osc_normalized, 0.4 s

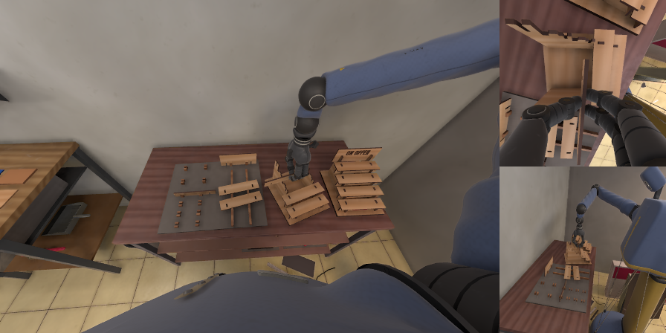R 562 -224 189, -7 -1 -100, -95 -29 7, 0, tips 0 -11 176, 15 12 177, -15 11 178. Camera 133 -10 789, 62 -3 -78, -5 -100 0

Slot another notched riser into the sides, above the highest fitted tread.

[0.030, -0.416, -0.172, 0.002, 0.003, 0.059, 1.00, 0.000, 0.000, 0.000, 0.000, 0.000, 0.000, 0.000, 0.000, 0.000]
